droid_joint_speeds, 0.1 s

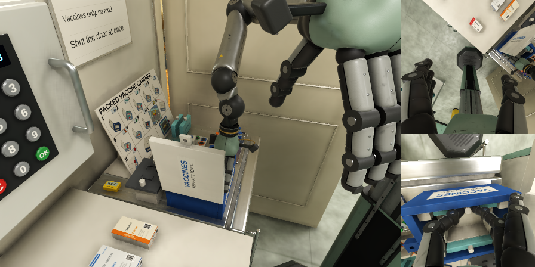R joints 77 73 -118 126 -47 -24 77, 337 -301 104, 9 13 -99, 56 81 16, 12, tips 0 -16 144, 23 84 143, 0 14 147, -23 79 145. L joints 133 23 -96 114 -84 40 -88, 406 61 526, 0 0 -100, 0 -100 0, 126, tips 0 76 145, 23 -74 147, 0 -74 147, -23 -74 147. Torso joints 934. Base. Camera 595 230 665, -26 -78 -57, -95 31 1

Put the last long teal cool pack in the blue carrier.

[0.00, 0.00, 0.00, 0.00, 0.00, 0.00, 0.00, 0.89, 0.000, -0.011, 0.003, 0.000, 0.000, 0.000, 0.000, 0.009, -0.005, 0.000, 0.000, 0.000, 0.00, 0.00, 0.00, 0.00, 0.00, 0.00, 0.00, 0.00, 0.000, 0.000, 0.000, 0.000, 0.000, 0.000, 0.000, 0.000, 0.000, 0.000, 0.000, 0.000, 0.000, 0.000, 0.000, 0.00]
